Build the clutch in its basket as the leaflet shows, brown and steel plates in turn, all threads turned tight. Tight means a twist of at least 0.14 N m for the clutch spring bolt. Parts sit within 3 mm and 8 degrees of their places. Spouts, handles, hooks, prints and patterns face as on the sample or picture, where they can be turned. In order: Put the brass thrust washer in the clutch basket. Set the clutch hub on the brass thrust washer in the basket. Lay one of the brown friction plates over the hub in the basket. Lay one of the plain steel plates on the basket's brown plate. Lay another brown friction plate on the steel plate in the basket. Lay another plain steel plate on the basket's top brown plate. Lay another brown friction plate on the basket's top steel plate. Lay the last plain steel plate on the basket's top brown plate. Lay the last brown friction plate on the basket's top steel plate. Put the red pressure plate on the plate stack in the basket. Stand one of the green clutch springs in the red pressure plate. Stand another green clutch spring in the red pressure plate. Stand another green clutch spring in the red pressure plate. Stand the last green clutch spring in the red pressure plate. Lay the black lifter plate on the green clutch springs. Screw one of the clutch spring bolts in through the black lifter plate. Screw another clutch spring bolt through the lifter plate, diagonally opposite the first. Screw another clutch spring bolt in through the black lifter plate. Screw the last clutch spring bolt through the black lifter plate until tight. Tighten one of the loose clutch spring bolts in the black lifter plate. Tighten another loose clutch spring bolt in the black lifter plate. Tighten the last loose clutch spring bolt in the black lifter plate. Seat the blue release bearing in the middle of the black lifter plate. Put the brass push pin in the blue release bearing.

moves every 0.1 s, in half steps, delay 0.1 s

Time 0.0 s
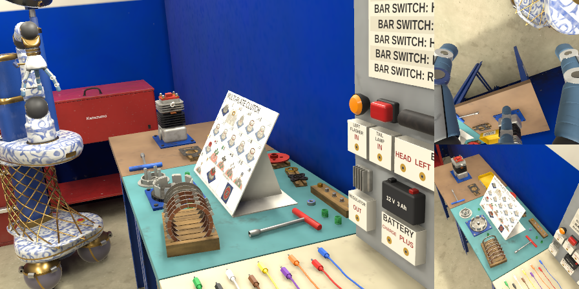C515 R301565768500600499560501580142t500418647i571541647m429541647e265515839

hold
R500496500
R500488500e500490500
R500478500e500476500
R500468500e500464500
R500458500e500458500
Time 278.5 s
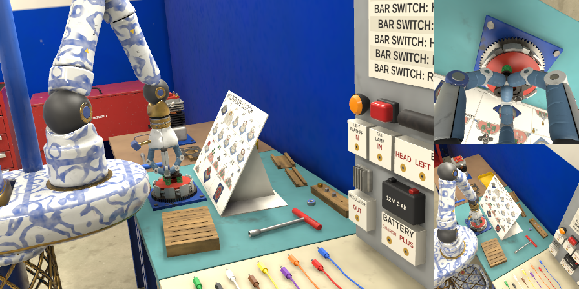C515 R453611589501600500494500600005t500490632i509505631m491506632e426475571

R502500499502608499500
R500500500501608498500
R500498500501608498500
R500498500502608499500e469510522
R500498500502608499500
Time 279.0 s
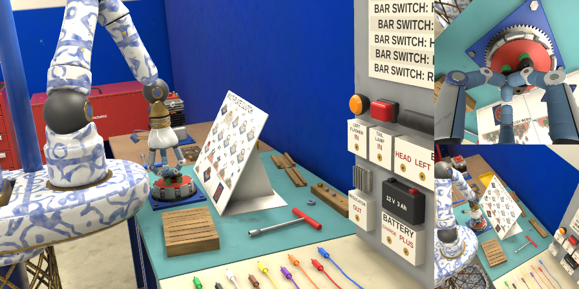C515 R453611590501600500580499560005t500490632i509505631m491506632e419476575

R500498500500608500500
R500498500502608499500
R501500498501608498500
R499498498501608498500e464518525
R500498500502608499500
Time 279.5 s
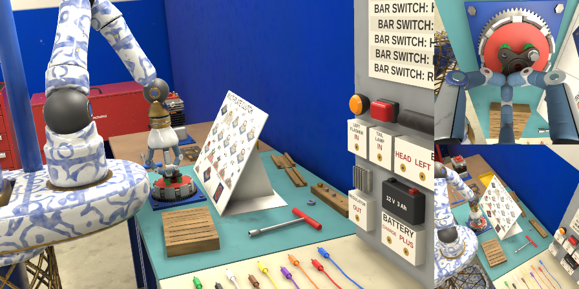C515 R453611589501600500595499467005t500489632i509505631m491505632e412479581

R500498500502608499500
R502498499502608499500m507494494
R500500500502608499500e462526526
R500498500502610499500
R500498500501608498500
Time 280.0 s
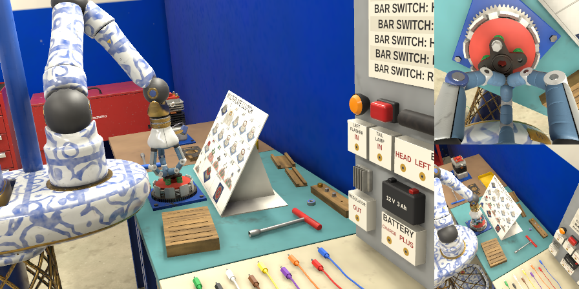C515 R453611590500600501526500403005t500489632i508505631m490505632e403485588

R500498500500608500500
R500500500502608499500e469528522
R500500500502606499500
R500498500501588498500
R500498500500566500500t500505496i493496495m506496495
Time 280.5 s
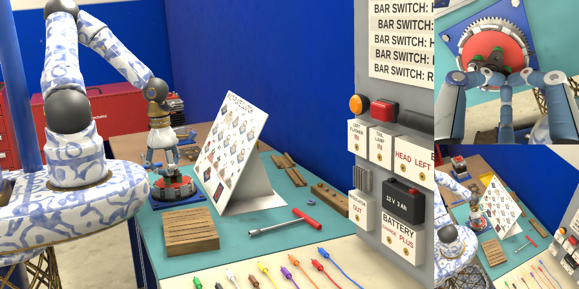C515 R453611590501600500436501423005t500490632i508505631m490505632e395492593

R500498500500534500500t500502499i498499499m502498499
R500496500500512500500t500499500i501500500m499500500
Rt500498500i501501500m499501500
Rt500497501i502501500m498501500
Rt500497500
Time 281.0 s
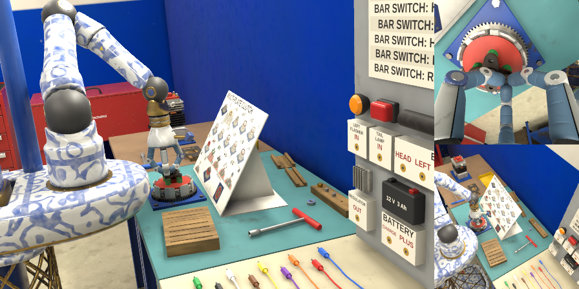C515 R453611590501600500421501439007t500488632i509505632m490506633e393493594

Rt500498500i502501500m498501500
R500498500500496500500
R500500500500478500500i502501501m499501500
R499500498500454500500t500499501e509492495
R501500498498426501500
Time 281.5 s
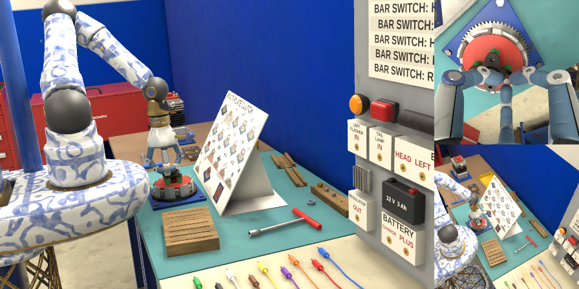C515 R453611590501600500428501431012t500486632i512507632m487507633e393493594

R499500498498404501500
R500500500498394501500
R500500500499392502500e527476479
R500500500499392502500
R500500500498390501500
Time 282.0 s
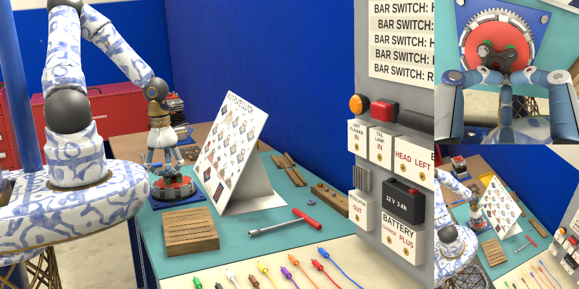C515 R453611589500600500507500400013t500485633i512507633m487507633e399487589

R501498498498390501500e530476476
R499498498498392501500
R500500500498392501500
R500500500499392502500e533482478
R500500500499392502500
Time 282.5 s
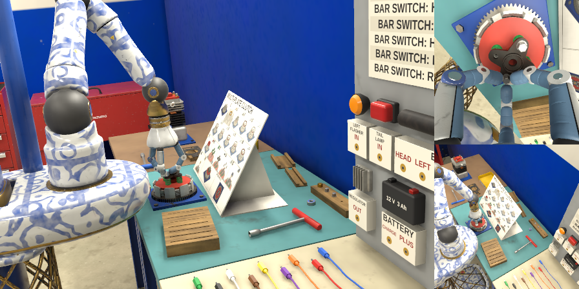C515 R453611589501600500587499451013t500485633i512507633m487507633e407481583

R500500500499390502500
R502498499498390501500
R502498499500392500500e527488479
R500500500501392502500
R499500498499390502500
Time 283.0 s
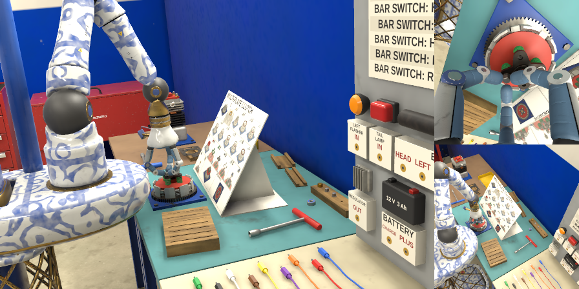C515 R453610589501600500590499544013t500485633i512507633m487507633e415477577

R500500500498390501500
R500498500498392501500
R500500500498392501500
R500500500499392502500e522496483
R500500500499392502500
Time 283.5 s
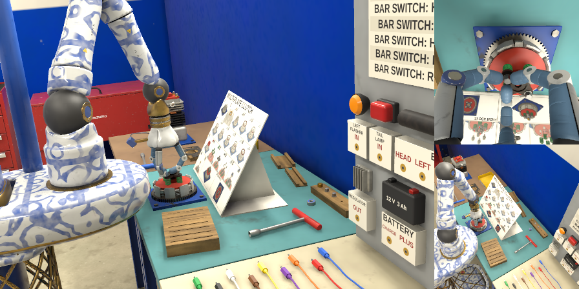C515 R453610589501600500512500599013t500485633i512507633m487507633e423475572

R500500500501392502500
R500498500500392500500
R500498500500392500500
R498500501498392501500e519498486
R500500500499392502500
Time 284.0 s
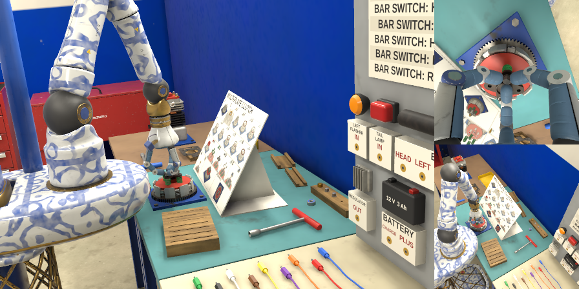C515 R454610589501600500424501566013t500485633i512507633m487507633e429474567

R500500500501392502500
R499498498500392500500e519498486
R499498498500392500500
R500500500500394500500
R502500499501412502500
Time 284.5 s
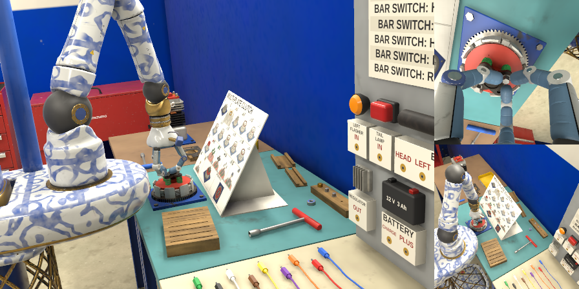C515 R454610589501600500404501474013t500485633i512507633m487507633e434473563

R500500500500436500500t500503500i498499500m503499500e508502491
R498500501500466500500t500505500i496498500m505498500
Rt500505500m505497500
Ri496497500m504497500
Rt500499499i496497500m500499499
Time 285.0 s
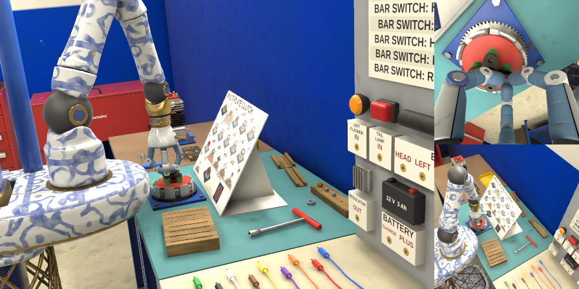C515 R454610589501600500421501438006t500489633i509506633m491506633e437474561

R499502498t500503498i497498498m503498497
Rt500505497i496498496m505497496
R500502500500504500500
R500502500500522500500t500504498
R500502500500546500500
R500502500500576500500
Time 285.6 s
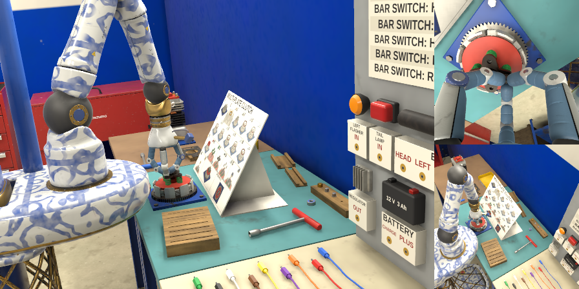C515 R454610589501600500415501447005t500489633i508505632m491506633e437474561

R502502499500598500500
R502502499500608500500
R501502498499610498500e475500522
R499502498499612498500
R500502500500612500500
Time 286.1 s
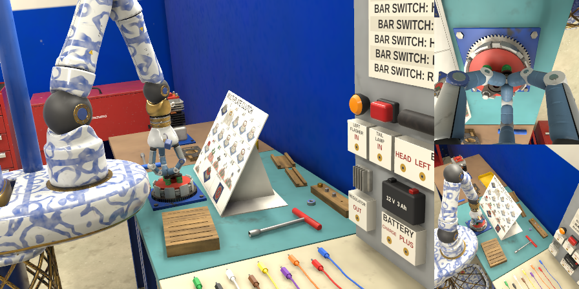C515 R454610589501600500405501531005t500490633i509505632m491506633e432473564

R502502499500612500500
R501502498500612500500e473504523
R500502500501610498500
R500502500501610498500
R501502498500610500500
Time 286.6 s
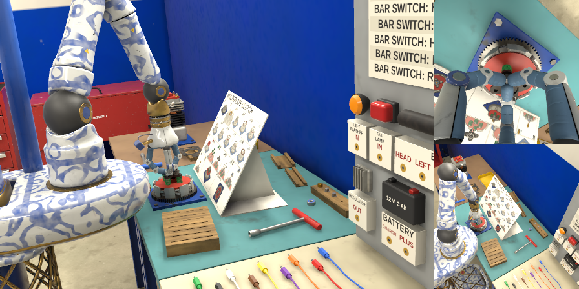C515 R453610589501600500473500596005t500490632i509505632m491506633e426474569

R501502498500612500500
R502502499500612500500
R500502500501612498500
R500502500501610498500
R499502498501610498500e469512528
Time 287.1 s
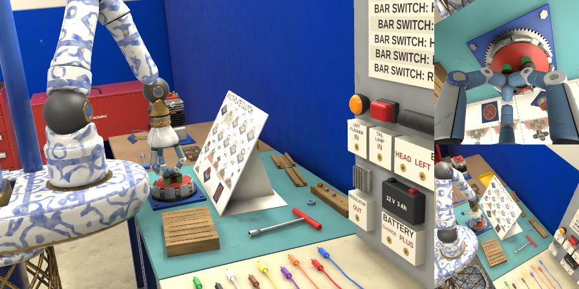C515 R453610589501600500565499576005t500490632i509505632m491506633e420475574

R501502498502612499500
R502502499502612499500
R500502500502612499500
R500502500500610500500i495498497m504495497
R500502500500610500500e462522528
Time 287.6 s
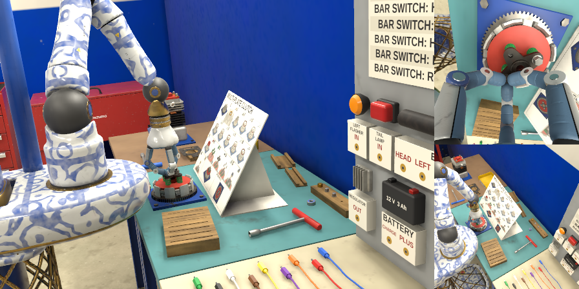C515 R453611589500600500599500488005t500490632i509505632m491506633e413478580

R499502498501612498500
R500502500501612498500m505495496
R500502500501612498500
R500502500501610498500e465526529
R500502500501610498500
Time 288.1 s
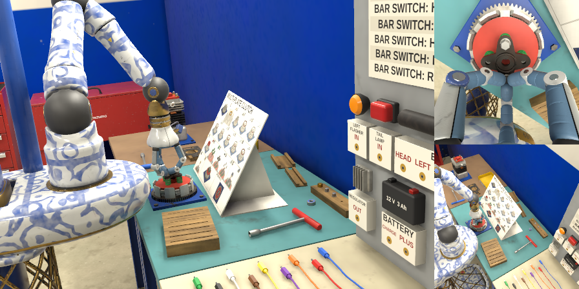C515 R453611589501600500545500411004t500490632i509505632m491505633e404483586

R500502500502612499500t500504498i494497496m506495496
R500502500502610499500t500505497i493497495m507495495e470530524
R500502500502612499500
R500502500501608498500t500506496i492496494m508494493
R500502500501590498500e476526518
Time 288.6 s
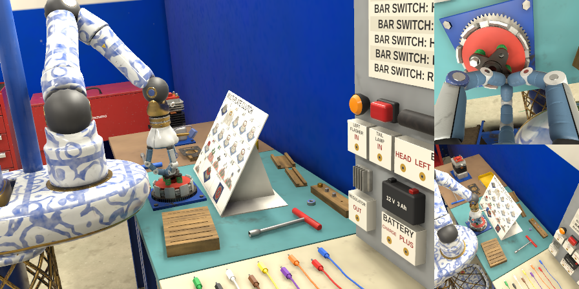C515 R453611589500600500451500413004t500490632i509505632m491505633e396490592

R500502500500566500500t500505497i493496495m507495495
R500500500500536500500t500502499i498499498m503498498
R500498500500514500500t500499500i501500500m499500500
Rt500498500i501501500m499501500
Rt500497500i502501500m498501500
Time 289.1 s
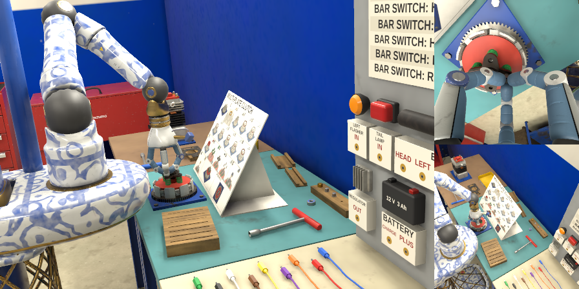C515 R453611589501600500421500439005t500489632i509505632m491505632e392494594

Rt500497500i503502500m496502500
hold
R502500499500496500500m498501500
R502500499500478500500t500499500
R500498500500456500500i501500501
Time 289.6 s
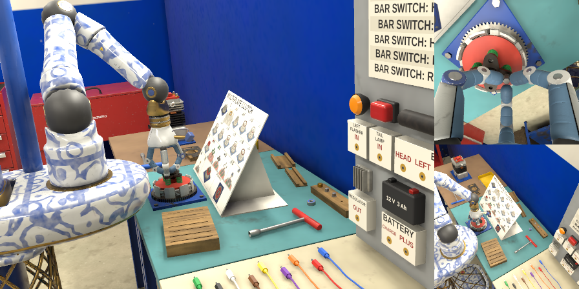C515 R453611589501600500422500437012t500486632i512507632m487507632e392494594

R500498500500426500500e513484488
R500500500498404501500
R500500500498394501500
R500500500498392501500
R501500498498390501500e529474479
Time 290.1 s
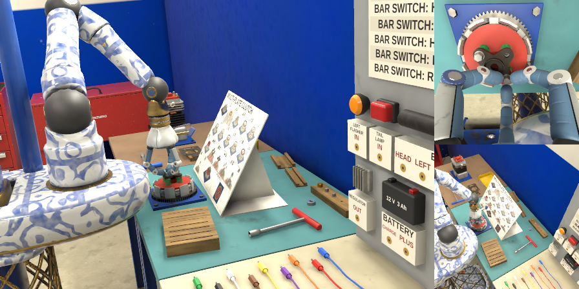C515 R453610590501600500487500401013t500485632i513507633m487507632e397489591

R500500500498390501500
R500500500499392502500
R500498500499392502500
R502498499498392501500e530480476
R500500500498390501500
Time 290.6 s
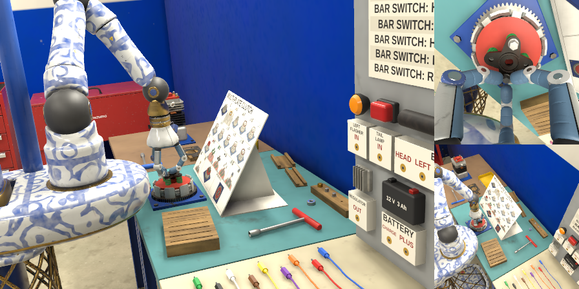C515 R453610589501600500575500434013t500485632i513507633m487507632e406482585

R500500500498390501500
R500500500499390502500e531484478
R499500498499392502500
R500500500499392502500
R500500500499392502500
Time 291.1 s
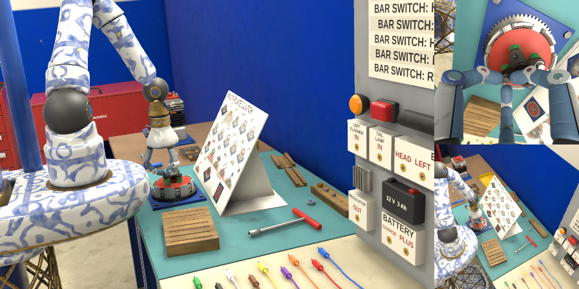C515 R453611589501600500597499526013t500485632i513507633m487507632e414478579

R500500500500390500500e525490480
R500500500500390500500
R500498500498390501500
R502500499499392502500
R499500498499392502500
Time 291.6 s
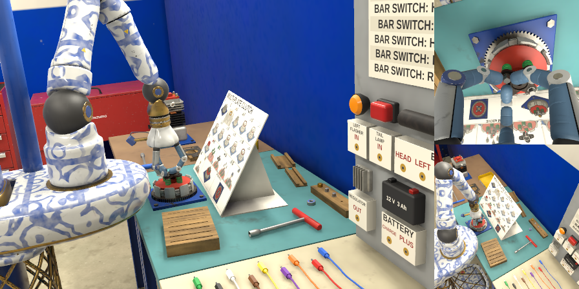C515 R453610589501600500531500595013t500485632i513507633m487507632e421475573

R500500500498392501500
R500500500500392500500e518496484
R500500500501392502500
R499500498499392502500
R500498500498392501500
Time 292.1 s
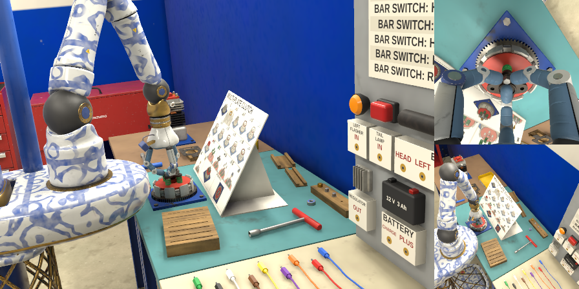C515 R454611589500600500439500579013t500485632i513507633m487507632e427474568

R500498500500392500500
R500500500500392500500
R500500500501392502500e519500486
R500500500501392502500
R500500500500394500500
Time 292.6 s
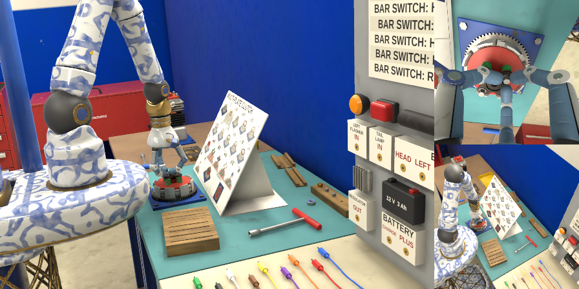C515 R454610589500600500400500493013t500485632i513507633m487507632e433474564

R500500500500412500500
R500500500500436500500t500503500i497499500m502499500
R500500500500466500500t500505500i495498500m504498500
Rt500505500i495497500
Rt500505500i495497500m504498500
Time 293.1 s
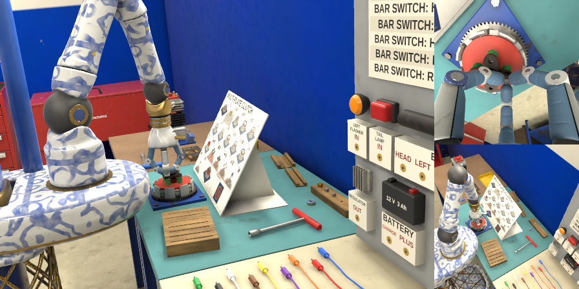C515 R454610589501600500421501438007t500489633i510506633m490506633e437474561

Rt500500499i499499499m501499500
Rt500503497i495497495m505497496
hold
R500502500500504500500i495497496m505497496
R500502500500522500500i495497497
R500502500500546500500
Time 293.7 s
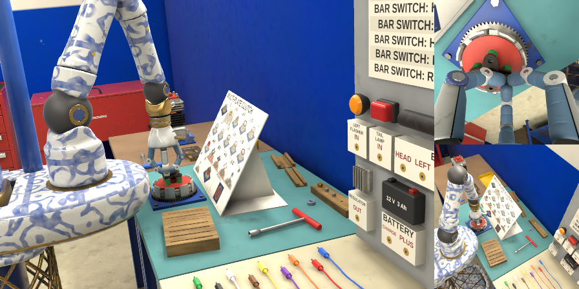C515 R454610589501600500419501441005t500490632i509505632m491505632e437474561

R500502500500574500500
R500502500500598500500
R500502500500610500500
R500502500500610500500e475502522
R500502500499610498500
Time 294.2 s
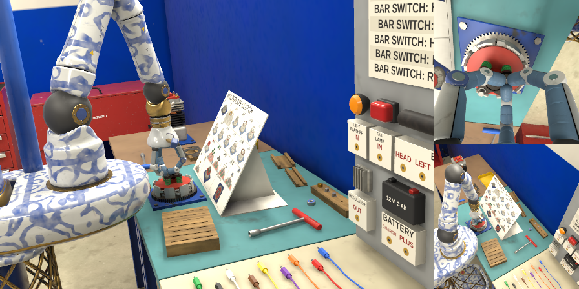C515 R454610589500600500401500512005t500490632i509505632m491505632e434474563

R500502500499612498500
R502502499500612500500
R502502499502612499500
R502502499501612498500
R500502500499610498500
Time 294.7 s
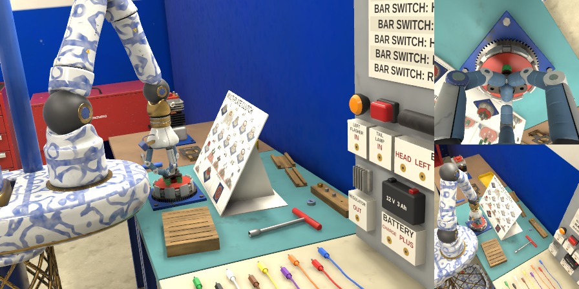C515 R453610589501600500455500589005t500490632i509505632m491505632e428474568

R502502499500612500500t500504498i493496496m506496496e474506525
R502502499500612500500t500505498i493496495m507496495
R502502499502612499500
R502502499501612498500t500506497i491495494m508495494
R502502499501610498500i490494493m509494493
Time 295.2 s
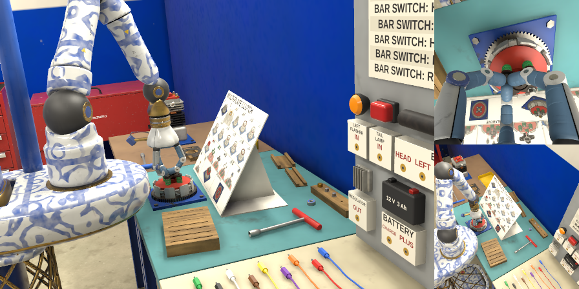C515 R453611589500600500549500587004t500490632i509505633m491505632e421475573

R502502499500610500500t500507496m510494493e469512528
R502502499502610499500i489494492m510494492
R502502499501612498500t500508495m511493491
R502502499501612498500
R502502499502610499500
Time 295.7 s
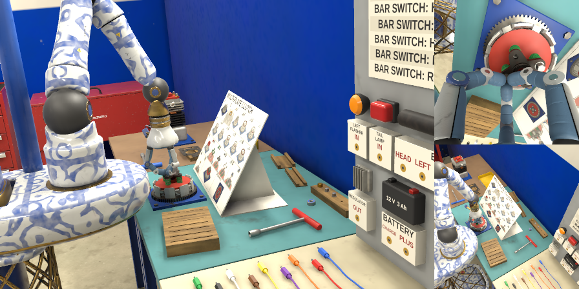C515 R453611589501600500600499507004t500490632i509505633m491505632e414478579

R502502499502610499500e465520529
R500502500501612498500
R500502500499610498500
R500502500502612499500
R502502499502612499500
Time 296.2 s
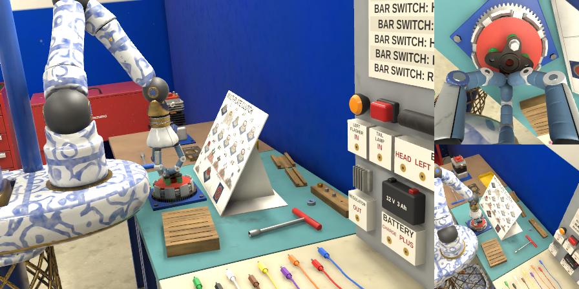C515 R453611590500600500562500421004t500490632i509505633m491505632e405483585

R502502499501610498500e466528527
R500502500501610498500
R500502500501610498500
R500502500502612499500e470532526
R500502500502608499500
